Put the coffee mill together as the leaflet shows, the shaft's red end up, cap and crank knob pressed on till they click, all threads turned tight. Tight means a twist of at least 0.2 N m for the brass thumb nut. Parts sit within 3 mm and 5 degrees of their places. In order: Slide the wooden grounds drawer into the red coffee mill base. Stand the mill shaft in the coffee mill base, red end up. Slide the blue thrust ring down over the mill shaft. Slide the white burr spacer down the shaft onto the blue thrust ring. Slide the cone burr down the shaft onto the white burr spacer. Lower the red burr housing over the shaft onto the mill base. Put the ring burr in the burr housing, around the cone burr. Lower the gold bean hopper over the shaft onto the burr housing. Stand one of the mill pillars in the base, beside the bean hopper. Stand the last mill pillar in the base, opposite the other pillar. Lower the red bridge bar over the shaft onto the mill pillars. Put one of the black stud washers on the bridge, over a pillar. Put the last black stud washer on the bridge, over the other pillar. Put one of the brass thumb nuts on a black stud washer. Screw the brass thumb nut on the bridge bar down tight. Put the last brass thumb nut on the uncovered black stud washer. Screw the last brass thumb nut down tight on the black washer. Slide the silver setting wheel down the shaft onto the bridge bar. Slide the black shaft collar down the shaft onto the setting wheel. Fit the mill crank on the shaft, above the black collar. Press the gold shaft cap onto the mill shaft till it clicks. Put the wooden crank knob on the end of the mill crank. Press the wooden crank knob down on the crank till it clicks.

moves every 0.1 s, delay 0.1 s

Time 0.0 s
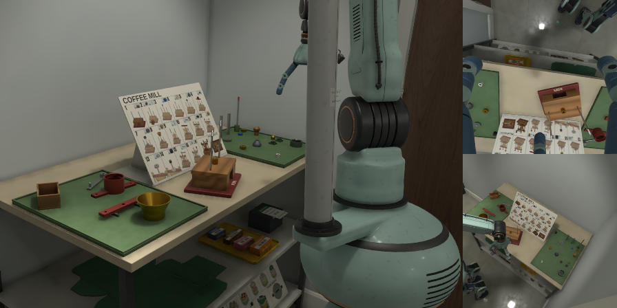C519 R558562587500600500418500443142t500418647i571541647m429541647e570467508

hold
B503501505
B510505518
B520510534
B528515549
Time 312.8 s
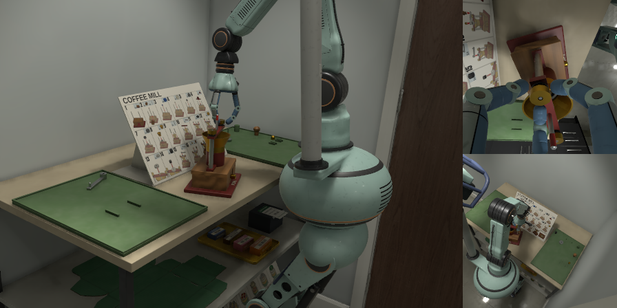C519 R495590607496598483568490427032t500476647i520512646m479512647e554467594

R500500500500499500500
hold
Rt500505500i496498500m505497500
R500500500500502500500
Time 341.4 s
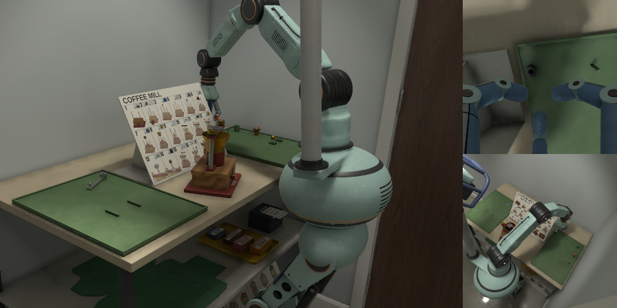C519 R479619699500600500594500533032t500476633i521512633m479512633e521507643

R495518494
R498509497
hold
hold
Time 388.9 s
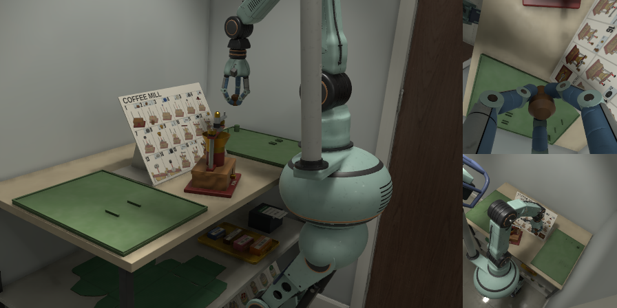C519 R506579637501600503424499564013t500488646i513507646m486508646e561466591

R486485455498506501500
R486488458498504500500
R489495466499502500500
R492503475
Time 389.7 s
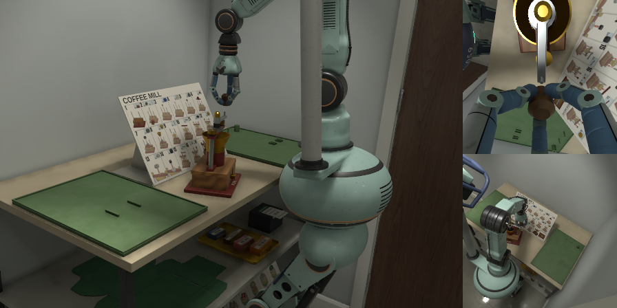C519 R499577613501600502429499570013t500488646i513508645m486508646e565465589

R500500500
hold
R500501500
R499505500500500501500
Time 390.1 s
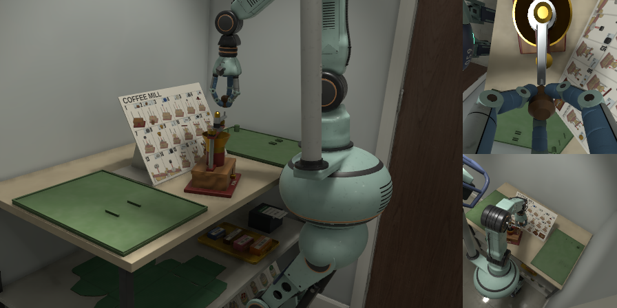C519 R499577613500600501429499570013t500488646i513508646m486508646e565465589

R499508500501500501500
R500506500
hold
R500500500
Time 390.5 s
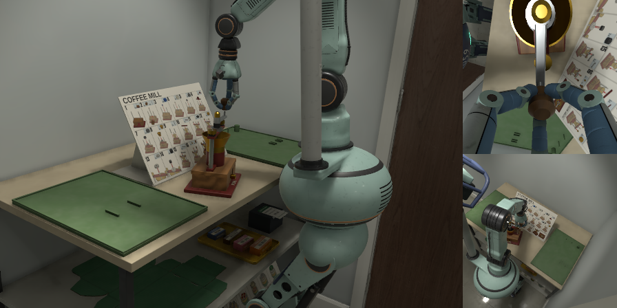C519 R499580613499600502429498570013t500488646i513508646m486508646e564465590

hold
hold
R500503500501501500500
R500505500
R500505500
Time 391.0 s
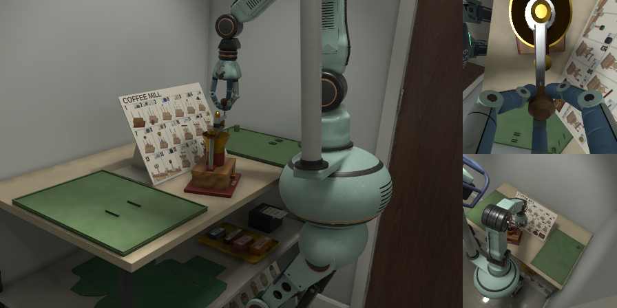C519 R499581613499600503429498571013t500488646i513508646m486508646e564465590

R500505500
hold
hold
Rt499509496i489494495m516491491
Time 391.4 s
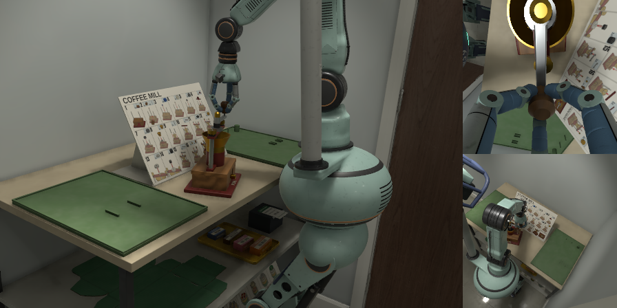C519 R499582613500600503429498571013t500488646i513508646m486508646e563465590

hold
hold
R498500500500498500500
R497500500500496500500
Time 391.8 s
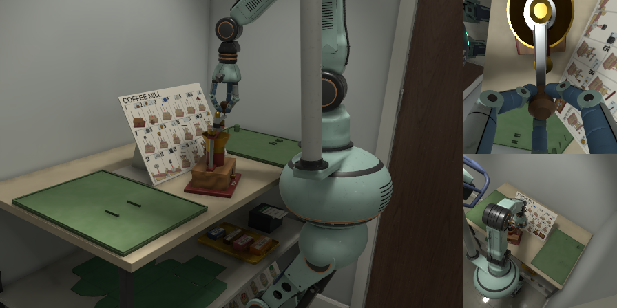C519 R499582613499600503429497571013t500488646i513508646m486508646e562465590

R497501501500495500500
R497502501500496500500
R498504500500498500500
R499506500
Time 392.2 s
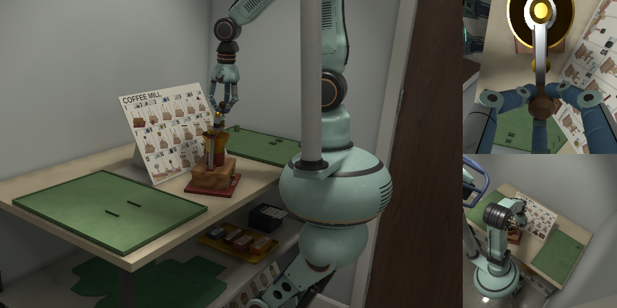C519 R497583613499600503425497566013t500488646i513508646m486508646e561466591

R500504500
hold
hold
Rt499505498i494497497m508496496
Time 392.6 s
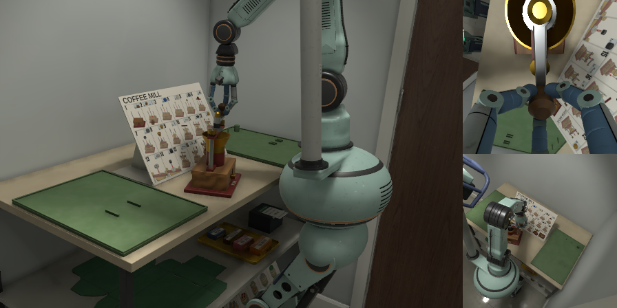C519 R497584613499600503425497566013t500488646i513508646m486508646e560466591

Rt500499500i499500500m501500500
Rt500498500i502501500m498501500
Rt500496500i504502500m497502500
Rt500488500i509505500m492505500
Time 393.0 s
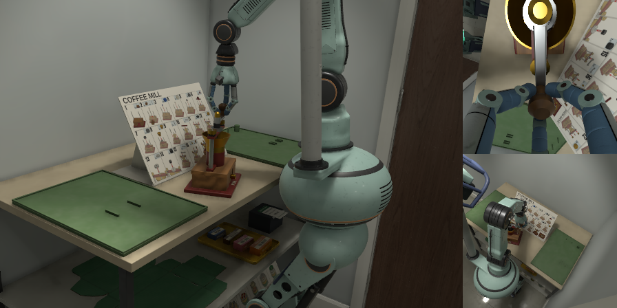C519 R497584613499600503425497566018t500485646i515509646m484509647e560466591

Rt500486500i511506500m489507500
Ri508504500m493504500
Ri504502500
hold
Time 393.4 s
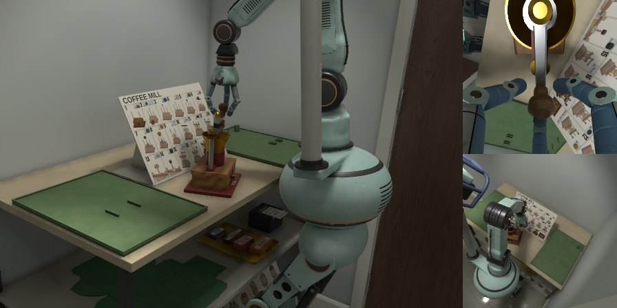C519 R497584613499600503425497566041t500471646i525514646m475514647e560466591

hold
R500497500
R500491500
R500484500499499500500
R500480500498499500500
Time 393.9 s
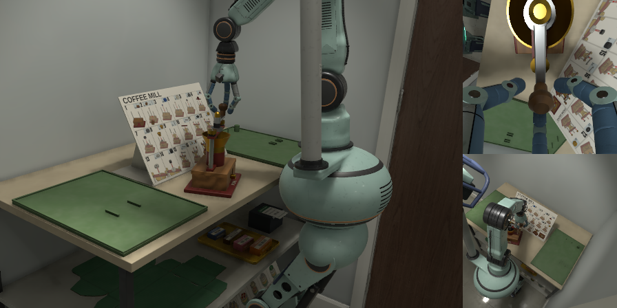C519 R497580613499600502424498565041t500471647i525514646m475514647e563465590

R500480500498500500500
R500486500
R500491500
hold
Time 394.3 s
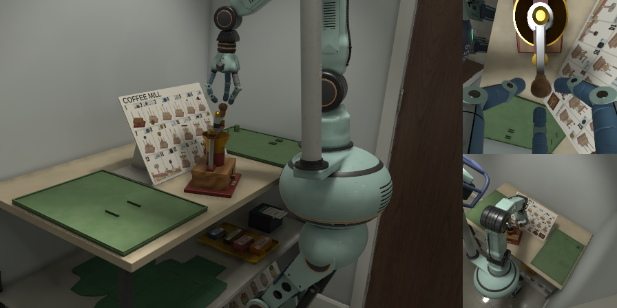C519 R497574613499600501424499566041t500471646i525514646m475514647e567465589

hold
hold
R499500501499500500500t500505500i496498500m505497500
R499501501
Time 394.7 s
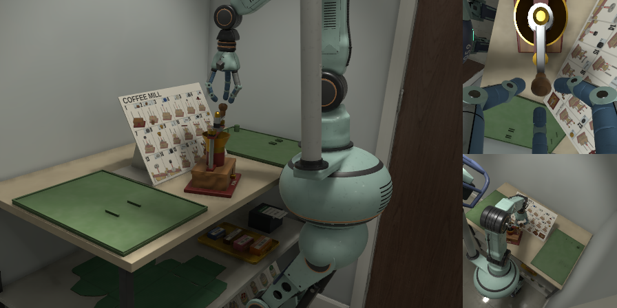C519 R497573613499600500424499565040t500472647i524514646m476514647e567465589

Rt500505500i496498500m505497500
R500501501t500505500i496498500m505497500
R500501501t500505500i496498500m505497500
R500501501t500505500i496498500m505497500
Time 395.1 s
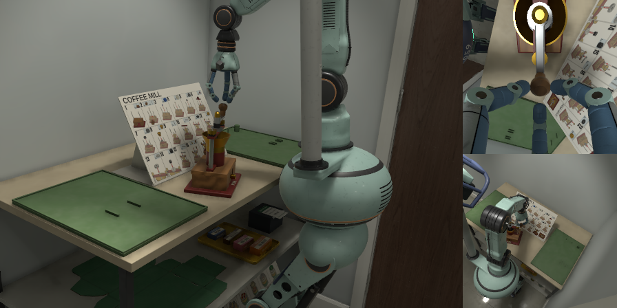C519 R497574614499600500424500565026t500479647i519511646m482510647e566465589

R500501501t500505500i496498500m505497500
R500501501t500505500i496498500m505497500
R499501501t500505500i496498500m505497499
R499501501t500505500i496498500m505497499
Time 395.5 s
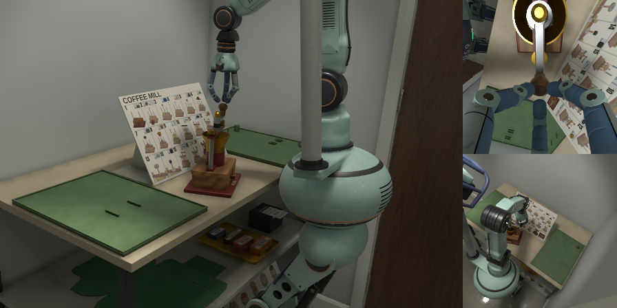C519 R497574614499600500424500566014t500486647i515509646m488507647e565465589

R500501501t500505500i496497500m505497500
Rt500505500i496497500m504498500
Rt500505500i496497500m504498500
Rt500505500i496498500m505498500
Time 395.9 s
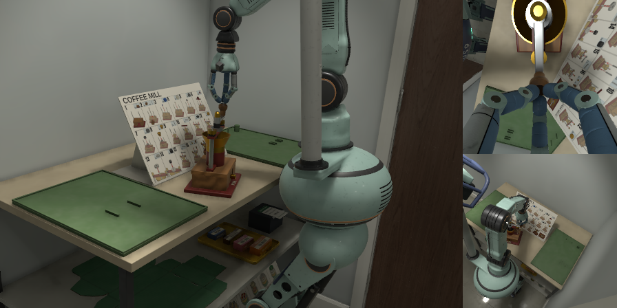C519 R497575614499600500424499566003t500492647i510506647m493504647e565465589

Rt500504500i495498500m504498500
Ri495498500
Ri498499499m503497498
R500503500t500506497i494497497m507495496
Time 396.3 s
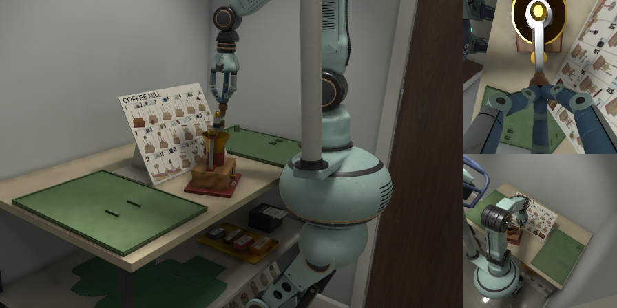C519 R497575614499600500424499566000t500493648i508505648m494504648e565465589

R500505500
R500506500m507495496
R500507500t500513493i486491490m516490489
R500509500t500520488i477486483m525485481
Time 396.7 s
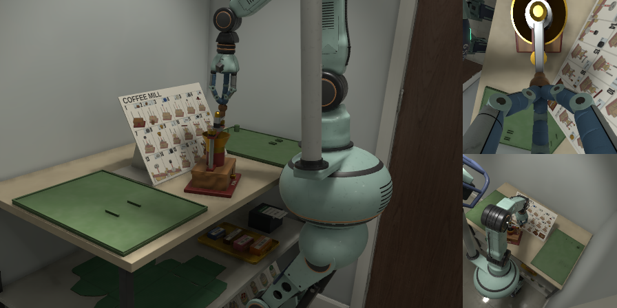C519 R497576614499600500424499565000t500494647i507505647m495505648e564465589

R500510500t500523485i474484478m528482476
Rt500522486i474485479
hold
Rm527482477
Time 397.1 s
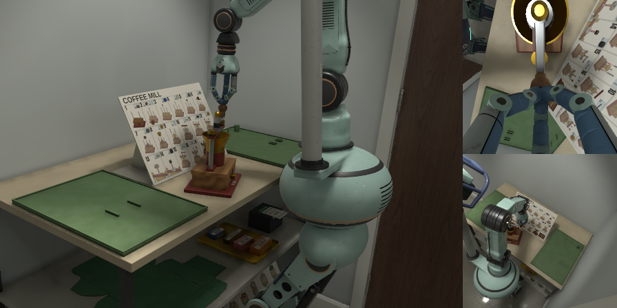C519 R497576614499600500424499565000t500496646i506504646m495505647e564465589

hold
R499508499
R499502499
R499495499
R499486500
R500479500
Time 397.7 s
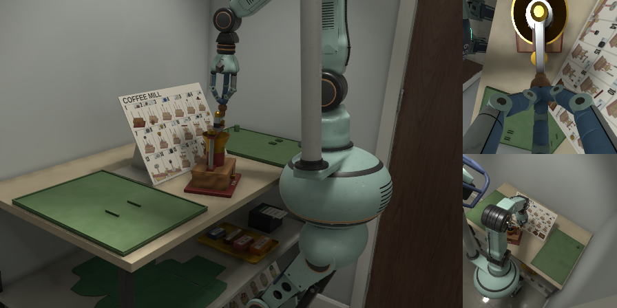C519 R497574614499600500424500565000t500496646i506504646m495505647e566465589

R500481500
R500487500
R500494500
R500498500
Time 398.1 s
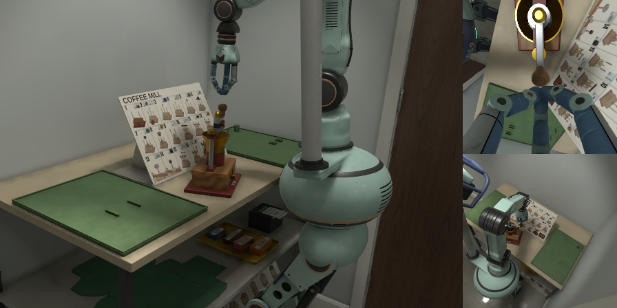C519 R497567614499600500424499565000t500496646i506504646m495505647e569465588

hold
Rt500519488i478486482m525484480
Rt500514491i482489487m520487485
R499498500t500501496i494496493m508495492
R499496500t500478501i516510501m483509500
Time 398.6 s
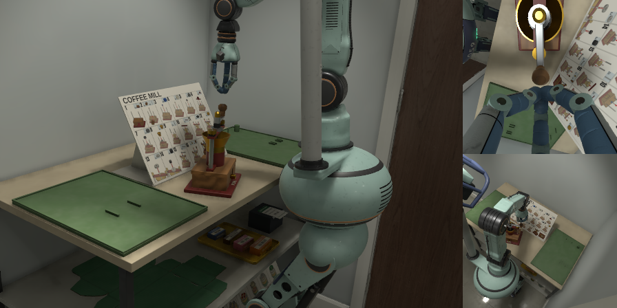C519 R497567614499600500424500565000t500495646i506504646m495504647e569465588

R500493500t500461500i530518501m468519500
R501491500t500466501i532520502m466520501
R501489500t500478499i522513500m477513500
R500487500t500492500
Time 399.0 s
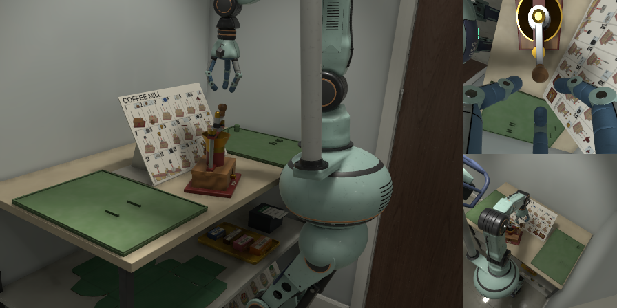C519 R497563614499600500424499565064t500459647i534520647m466521647e571465587

R500486500t500497500i503501500m497501500
R499485500
R500485500t500501500
R500486500
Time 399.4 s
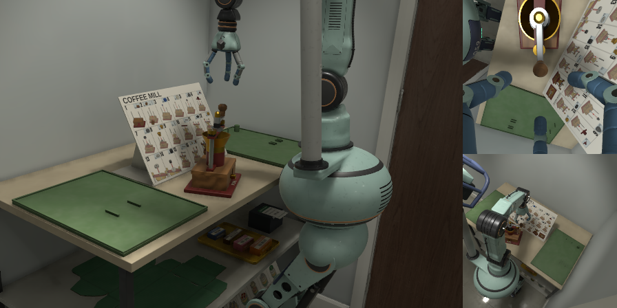C519 R497556614499600500424499565076t500454647i539523647m461523647e574465586

R500488500m500499500
R500490500
R500492500
R500493500
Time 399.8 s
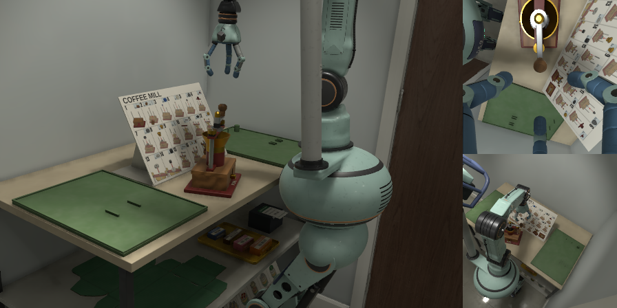C519 R497552614499600500424499565075t500455647i539523647m460523647e575465585

R500494500
R500496500
hold
hold
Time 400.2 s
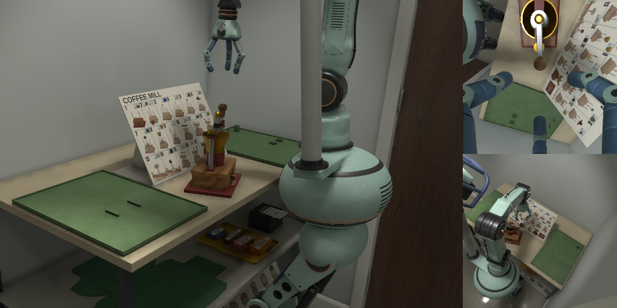C519 R497549614499600500424499565075t500455647i539523647m460523647e576465585

hold
hold
hold
hold
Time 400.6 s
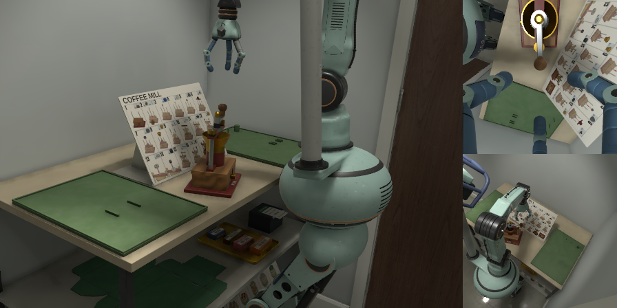C519 R497549614499600500424499565075t500455647i539523647m460523647e576465585

hold
hold
hold
hold
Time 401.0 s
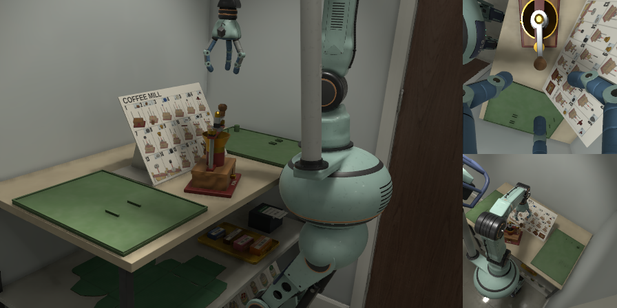C519 R497549614499600500424500565075t500455647i539523647m460523647e576465585

done
